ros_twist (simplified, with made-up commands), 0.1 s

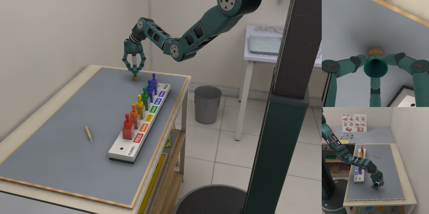R 582 -272 72, 0 0 -100, -100 5 0, 38, tips 0 -26 153, 24 14 153, -24 14 153. Base. Camera -29 949 706, 30 -79 -54, -93 -36 -1

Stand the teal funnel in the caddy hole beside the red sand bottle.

twist: {linear: {x: 0.000, y: 0.000, z: 0.043}, angular: {x: 0.00, y: 0.00, z: 0.00}}
gripper: {position: 0.021}
thumb: {thumb_x: 0.000, thumb_y: 0.049, thumb_z: -0.018}
index: {index_x: -0.062, index_y: -0.036, index_z: -0.028}
middle: {middle_x: 0.062, middle_y: -0.036, middle_z: -0.028}
cmd_vel: {linear: {x: 0.000, y: 0.000}, angular: {z: 0.00}}
